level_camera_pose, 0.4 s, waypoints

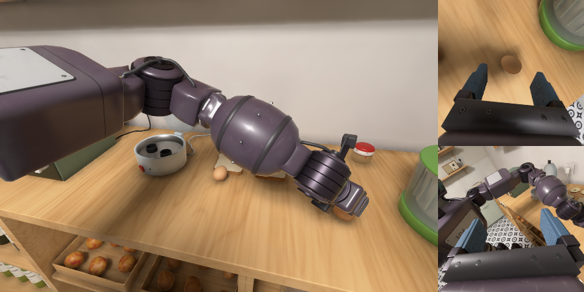R 174 21 14, -73 7 68, 68 22 70, 94. L 266 339 349, 59 69 43, 59 1 -81, 76. Camera 430, -1 50 87, 100 2 0
R544505254427507568568522570094 L566585337559569543559501419076

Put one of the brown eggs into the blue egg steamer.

L576598343558569544559501420066
